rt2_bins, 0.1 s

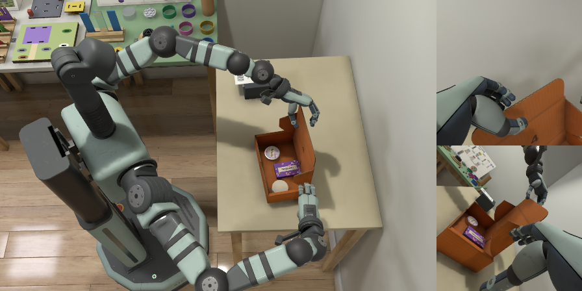R 449 -420 950, 25 34 -91, 53 73 42, 81, tips 13 -10 103, 18 89 104, 3 90 106, -11 90 102. L 569 -249 1061, -14 -57 -81, -86 47 -18, 32, tips 13 -17 104, 17 -61 105, 4 -61 105, -10 -62 102. Base. Camera 66 -699 2155, 20 42 -88, 85 -52 -5

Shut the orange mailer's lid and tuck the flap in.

0 128 128 128 128 128 128 0 128 128 128 128 128 128 128 128 128 128 128 128 128 128 128 128 128 128 176 128 127 128 128 129 128 128 129 128 128 129 128 128 128 128
